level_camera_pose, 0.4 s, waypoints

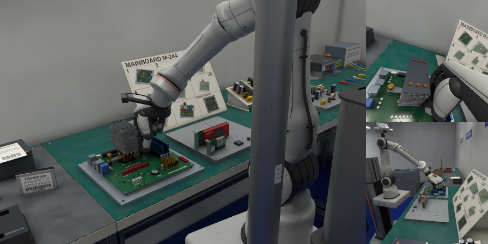R -159 509 1036, -20 98 -6, -30 0 95, 0, tips 21 51 153, 26 80 156, 9 64 89, -15 61 79, -31 60 72. Base. Camera 534, -1 38 93, 100 4 0
R460627509480598494470500595000t500500500i500500500m500500500r500500500l500500500 B500500500

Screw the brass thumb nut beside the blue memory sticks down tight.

R460627509480598494471500596004t500497499i500503500l501499501
